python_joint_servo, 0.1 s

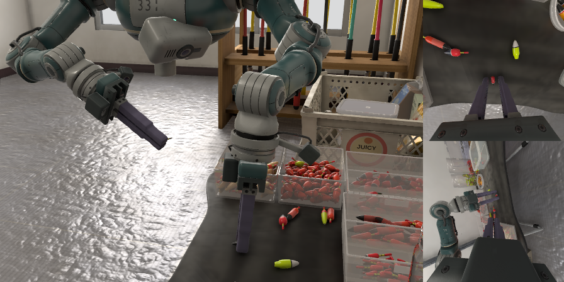R joints 46 25 -60 98 -104 46 -106, 368 87 405, 18 84 -52, -30 -46 -84, 2. L joints 58 32 -58 55 -117 80 119, 443 251 284, 8 -8 -99, 97 22 6, 22. Torso joints 24. Camera 1011 359 665, -90 -25 -35, -26 96 -1
right.servo_j([0.811, 0.440, -1.055, 1.705, -1.822, 0.800, -1.851])
right.gripper.move(0.002)
left.servo_j([1.006, 0.563, -1.005, 0.966, -2.035, 1.394, 2.071])
left.gripper.move(0.022)
torso.move(0.024)

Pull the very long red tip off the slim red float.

right.servo_j([0.809, 0.443, -1.056, 1.710, -1.824, 0.800, -1.847])
right.gripper.move(0.000)
left.servo_j([1.000, 0.568, -1.005, 0.978, -2.035, 1.394, 2.077])
